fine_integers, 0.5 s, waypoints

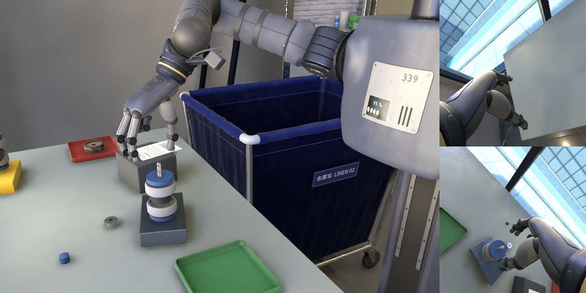R 533 -197 182, 0 -1 -100, 100 10 0, 62, tips 15 8 124, 24 84 125, 6 85 125, -10 40 66, -21 39 60. L 465 363 229, 0 0 -100, -100 0 0, 96, tips 15 12 123, 21 -106 124, 4 -106 125, -13 -107 122, -28 -104 102. Base. Camera 764 430 465, -48 -79 -39, -85 52 -1
53316,-19719,18247,21095,23222,-72,6165,1465,827,12425,2392,8442,12541,637,8542,12478,-983,4021,6560,-2138,3902,5979,46535,36326,22920,22218,-22208,17,9600,1504,1198,12309,2111,-10566,12424,402,-10620,12530,-1256,-10690,12154,-2815,-10437,10222,0,0,0

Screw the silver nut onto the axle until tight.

59442,-25488,11640,13679,28305,-31,6160,1480,816,12425,2389,8462,12541,632,8606,12472,-984,4028,6592,-2069,3895,5909,46617,36254,22905,22219,-22207,-5,9600,1503,1198,12309,2111,-10566,12424,402,-10620,12530,-1256,-10690,12154,-2816,-10437,10222,4,1,4
